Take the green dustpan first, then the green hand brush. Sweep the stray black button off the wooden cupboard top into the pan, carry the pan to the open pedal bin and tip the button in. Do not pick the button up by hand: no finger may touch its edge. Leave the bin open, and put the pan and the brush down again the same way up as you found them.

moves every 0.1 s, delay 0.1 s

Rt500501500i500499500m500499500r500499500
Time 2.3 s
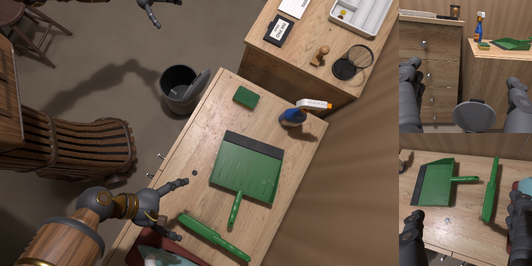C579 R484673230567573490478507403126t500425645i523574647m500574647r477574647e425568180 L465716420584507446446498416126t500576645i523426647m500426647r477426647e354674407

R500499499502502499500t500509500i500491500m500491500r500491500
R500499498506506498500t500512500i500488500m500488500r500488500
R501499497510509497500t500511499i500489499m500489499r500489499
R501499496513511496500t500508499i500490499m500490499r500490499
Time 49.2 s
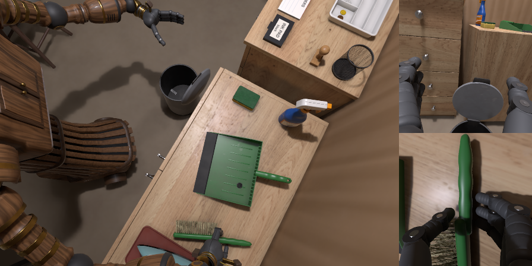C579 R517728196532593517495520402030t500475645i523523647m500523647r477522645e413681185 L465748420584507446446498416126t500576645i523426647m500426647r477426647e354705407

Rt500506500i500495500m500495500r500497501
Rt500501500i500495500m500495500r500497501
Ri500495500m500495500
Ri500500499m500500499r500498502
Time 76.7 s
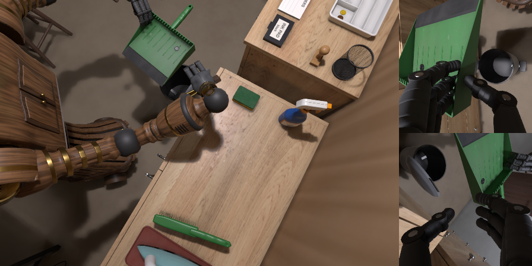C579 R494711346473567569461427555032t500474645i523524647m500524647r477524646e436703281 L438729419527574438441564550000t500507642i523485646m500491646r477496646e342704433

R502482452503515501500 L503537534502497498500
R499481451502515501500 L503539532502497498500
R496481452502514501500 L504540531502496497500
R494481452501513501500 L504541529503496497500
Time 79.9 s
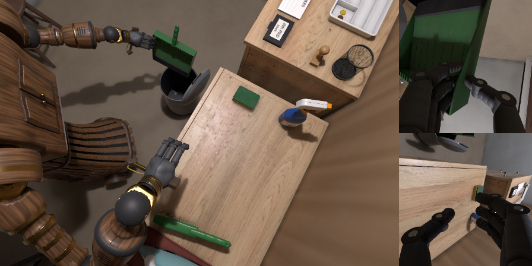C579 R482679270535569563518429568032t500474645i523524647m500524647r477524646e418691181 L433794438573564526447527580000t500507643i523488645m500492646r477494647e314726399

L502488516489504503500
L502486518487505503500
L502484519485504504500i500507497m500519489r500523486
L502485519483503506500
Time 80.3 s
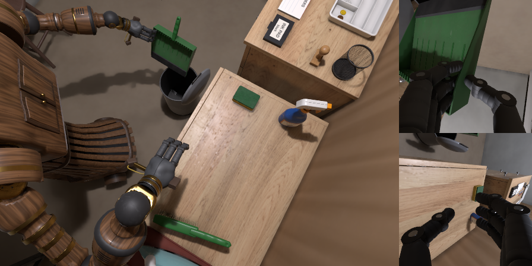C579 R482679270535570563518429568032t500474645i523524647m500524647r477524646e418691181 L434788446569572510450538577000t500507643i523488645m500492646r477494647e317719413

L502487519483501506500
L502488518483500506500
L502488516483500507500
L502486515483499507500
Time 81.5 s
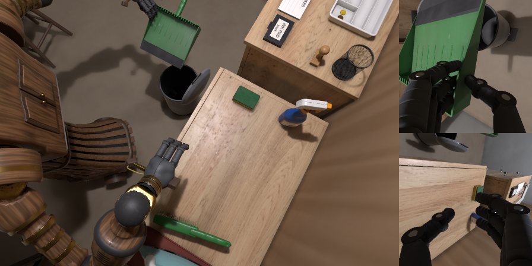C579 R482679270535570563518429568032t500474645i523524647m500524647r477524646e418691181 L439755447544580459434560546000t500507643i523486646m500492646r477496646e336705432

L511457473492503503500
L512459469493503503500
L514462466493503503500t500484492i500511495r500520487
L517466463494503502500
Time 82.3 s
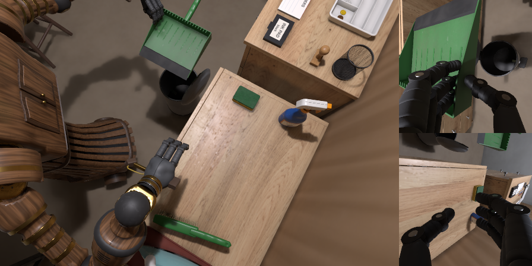C579 R482679270535570563518429568032t500474645i523524647m500524647r477524646e418691181 L453724415531576443432559543000t500508643i523485646m500492646r477498645e358710425

L517478465497503500500
L516480468497503500500
L514483471497502501500
L511485476
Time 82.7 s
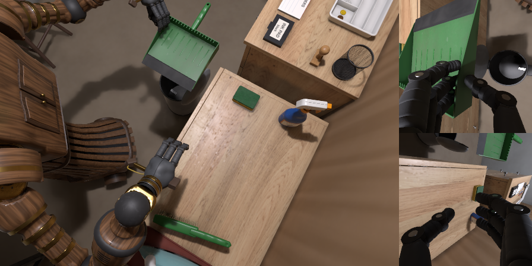C579 R482679270535570563518429568032t500474645i523524647m500524647r477524646e418691181 L459716402527575440432559543000t500508643i523485646m500492646r477498645e369713419

L506491486498501500500
L502496496499501499500
Lr500518489
hold
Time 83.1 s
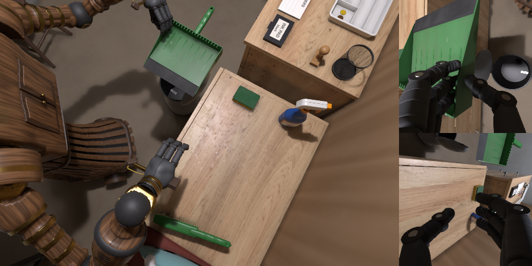C579 R482679270535570563518429568032t500474645i523524647m500524647r477524646e418691181 L462713397526575439432559544000t500508643i523485646m500492646r477498645e375714414

hold
hold
L500496489499502497500
L501493477499504494500
L506490469498505493500i500513494m500520488r500517489
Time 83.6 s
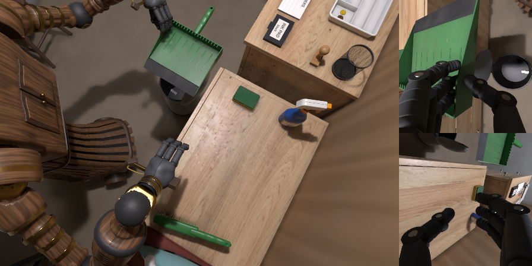C579 R482679270535570563518429568032t500474645i523524647m500524647r477524646e418691181 L462712394527574438435561545000t500508643i523485646m500492646r477498645e376715411

L513488465498505492500
L520487462498504491500
L524487460498503491500
L526487460498503492500
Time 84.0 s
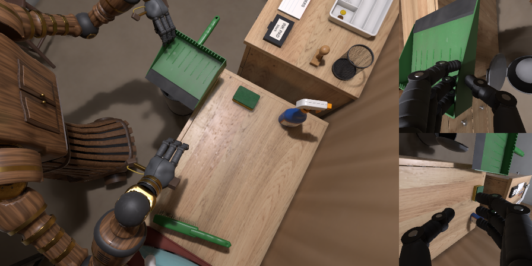C579 R482679270535570563518429568032t500474645i523524647m500524647r477524646e418691181 L467708381530570436444568548000t500508643i523485646m500492646r477498645e382718402

L527488460498503493500
L528490460498503494500
L529492460498503496500
L529495460499503498500
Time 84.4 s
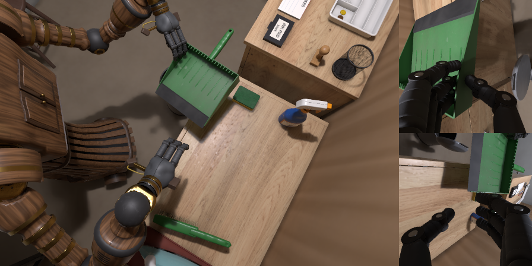C579 R482679270535570563518429568032t500474645i523524647m500524647r477524646e418691181 L480704363533566433453573549000t500508643i523485646m500492646r477498645e395718385

L528498459499504499500
L527502459500505502500
L526506459501506504500
L526511460501507506500
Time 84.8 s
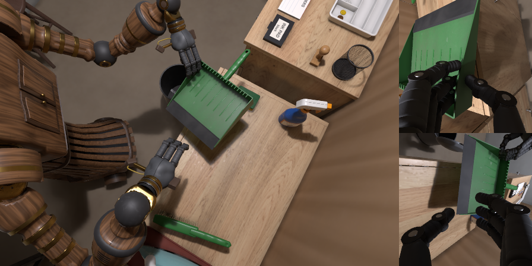C579 R482679270535570563518429568032t500474645i523524647m500524647r477524646e418691181 L494704343526567431455572553000t500508643i523485646m500492646r477498645e409708364

L525514463501507507500
L521516467501506508500
L518516471501505508500
L514514476501504506500
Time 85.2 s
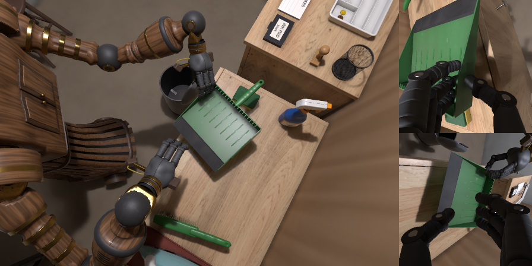C579 R482679270535570563518429568032t500474645i523524647m500524647r477524646e418691181 L503710328512571430453566559000t500508643i523485646m500492646r477498645e416699358

L510511481501503505500t500483493i500513494r500516490
L506509485500502504500
L504507489500501502500
L502504495500501501500
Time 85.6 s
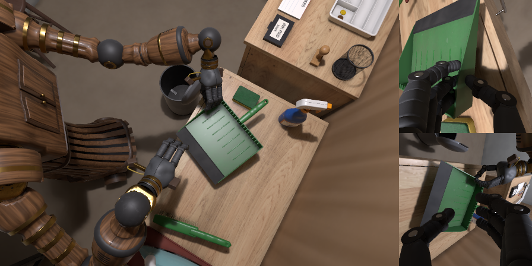C579 R482679270535570563518429568032t500474645i523524647m500524647r477524646e418691181 L508716318501573432451560563000t500508643i523485646m500492646r477498645e423686355

hold
hold
hold
L499499500498499499500t500482491r500514491
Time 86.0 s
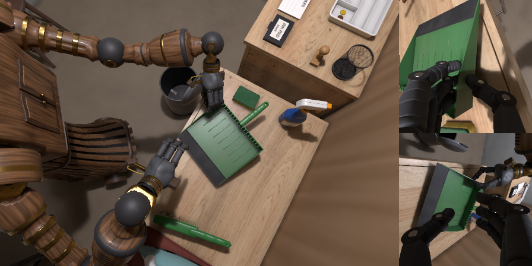C579 R482679270535570563518429568032t500474645i523524647m500524647r477524646e418691181 L508717317499573432451559564000t500509644i523485646m500492646r477499645e423685355

L500504500499499500500
L500514500502500501500t500480490i500507498m500521488r500510495
L500518500503501502500
L500517499503501502500
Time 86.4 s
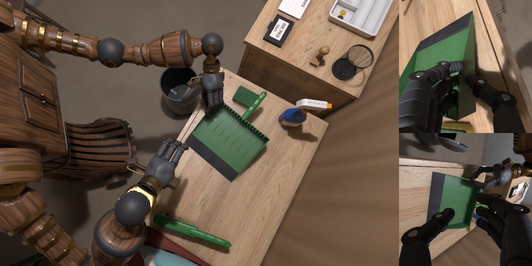C579 R482679270535570563518429568032t500474645i523524647m500524647r477524646e418691181 L508721317499574433450557565000t500509644i523488644m500492646r477502643e424684355

L501512500503500501500
Li500509497m500520488r500507496
L500501500
Lt500479489
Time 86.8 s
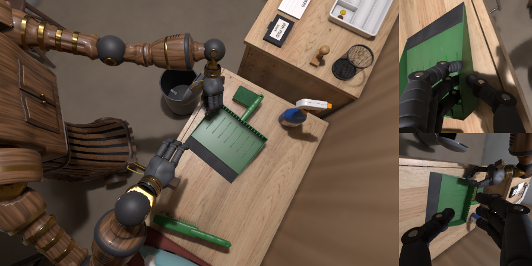C579 R482679270535570563518429568032t500474645i523524647m500524647r477524646e418691181 L508725317496576435448554566000t500510645i523487644m500493646r477502643e424682356

hold
Lt500489495i500505499m500511495r500503498
Lt500501500i500501500m500501500r500501500
Lt500502500i500499500m500499500r500499500
Lt500502500i500497501m500497500r500497500
Lt500503499i500495500m500497499r500496499
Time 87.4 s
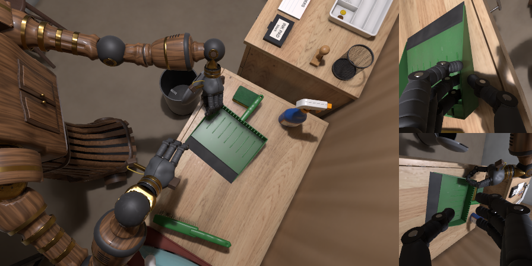C579 R482679270535570563518429568032t500474645i523524647m500524647r477524646e418691181 L508725317497576435449554566005t500513645i523486644m500490646r477501644e424683355

Lt500508500i500490501m500492500r500486501
Lt500515499i500484501m500487500r500482502
Lt500512500i500488502r500481503
Lt500507500i500495501r500487502
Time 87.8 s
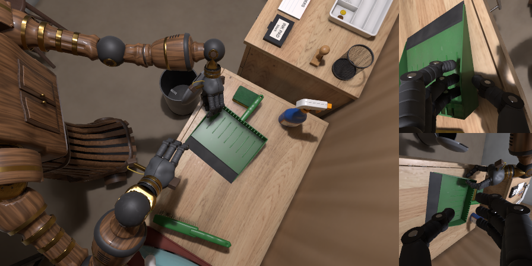C579 R482679270535570563518429568032t500474645i523524647m500524647r477524646e418691181 L508725317497576435449554566027t500524645i523473646m500479646r477484645e424683355

Li500502500
Li500505500
hold
Lr500499500
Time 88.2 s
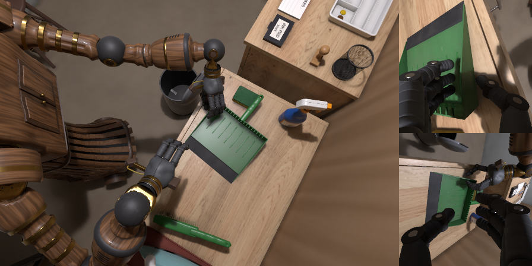C579 R482679270535570563518429568032t500474645i523524647m500524647r477524646e418691181 L508725317497576435449554566032t500526645i523475646m500477646r477477646e424683355

hold
hold
L500485500
L499470501
L498463503
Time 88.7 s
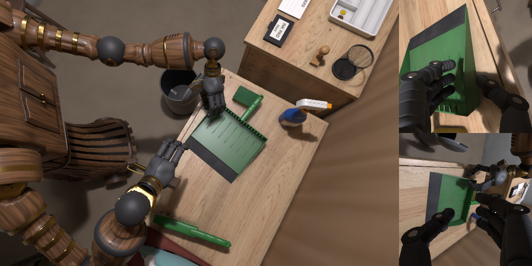C579 R482679270535570563518429568032t500474645i523524647m500524647r477524646e418691181 L508721317497576435449555566032t500526645i523476646m500476646r477476646e424683355

L498463505500499500500
L497467510500498501500
L496473514500497501500
L496479514500497500500
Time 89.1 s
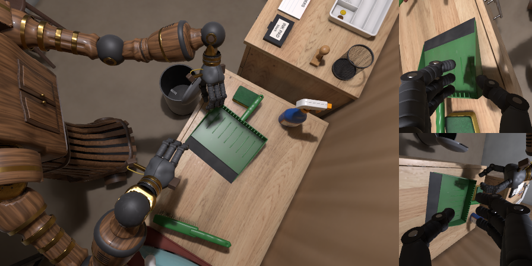C579 R482679270535569563518429568032t500474645i523524647m500524647r477524646e418691181 L507705321499576436447554565032t500526645i523476646m500476646r477476646e425682356

L496483512500498500500
L497490507
hold
hold
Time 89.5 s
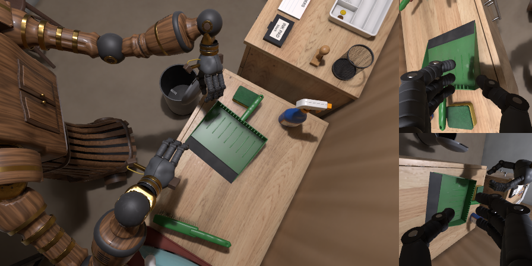C579 R482679270535570563518429568032t500474645i523524647m500524647r477524646e418691181 L506701325500576436445554564032t500526645i523476646m500476646r477476646e424683358

hold
hold
Rt500491500i500509500m500509500r500509500 L499502514499495498500t500509500i500491500m500491500r500491500
Rt500483500i500518500m500518500r500518500 L498506529498491496500t500517500i500482500m500482500r500482500
Rt500483500i500517500m500517500r500518500 L493510540497488495500t500522500i500477500m500477500r500477500
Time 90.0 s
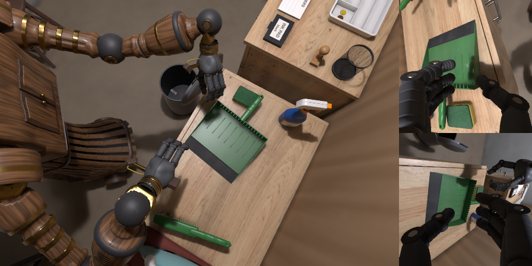C579 R482679269535569563518429568040t500470645i523528647m500528647r477528646e418691181 L506701329505576435443556561040t500530645i523472646m500472646r477472646e422688360

L488510545497487494500
Ri500505500m500505500r500505500 L481510546498486494500i500491500m500491500r500491500
L475509543499487494500
L471508537501489494500
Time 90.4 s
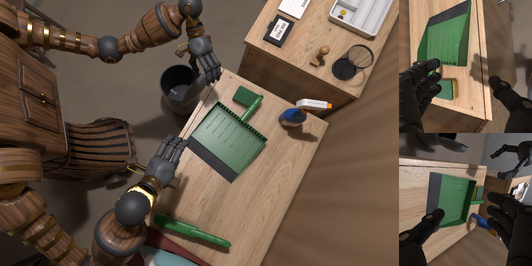C579 R482679270535570563518429568067t500457645i523542647m500542647r477542646e418691181 L501705346522573435438562548077t500547645i523453647m500453647r477453647e414702368

L469506531501491495500
L470504524501493496500t500501500
L472503518502495496500
L476502512502496497500
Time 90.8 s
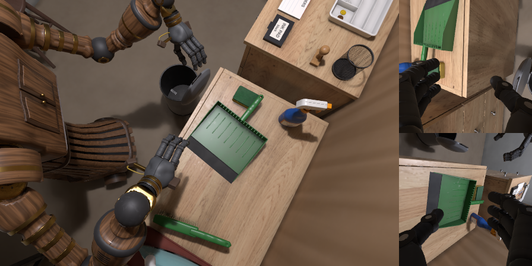C579 R482679270535570563518429568069t500456645i523542647m500542647r477543646e418691181 L489708360538571441437567540079t500549645i523452647m500452647r477452647e399716376

L480501508501497498500
L488500504
hold
L500500500
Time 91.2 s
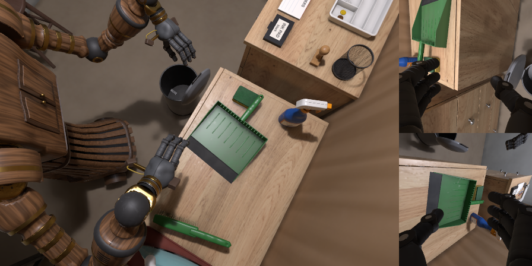C579 R482679270535570563518429568069t500456645i523542647m500542647r477543646e418691181 L480708364543571444438569538079t500549645i523452647m500452647r477452647e391722380

hold
hold
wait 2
L500500501
hold
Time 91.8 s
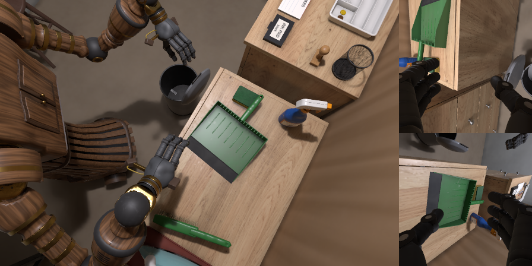C579 R482679270535570563518429568069t500456645i523542647m500542647r477543646e418691181 L480709364543571444438568538079t500549645i523452647m500452647r477452647e391722380

hold
hold
hold
hold
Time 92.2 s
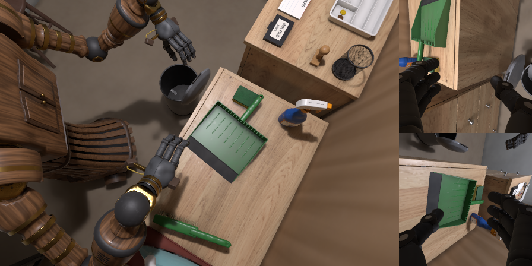C579 R482679270535570563518429568069t500456645i523542647m500542647r477543646e418691181 L480709364543571444438568538079t500549645i523452647m500452647r477452647e391722380

hold
hold
hold
hold
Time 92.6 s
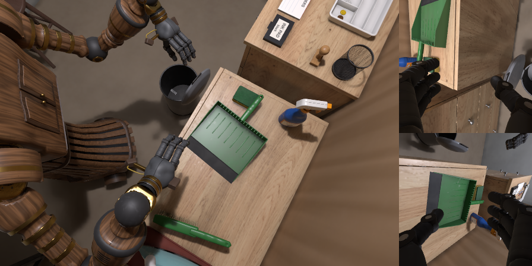C579 R482679270535570563518429568069t500456645i523542647m500542647r477543646e418691181 L480709364543571444438568538079t500549645i523452647m500452647r477452647e391722380

done
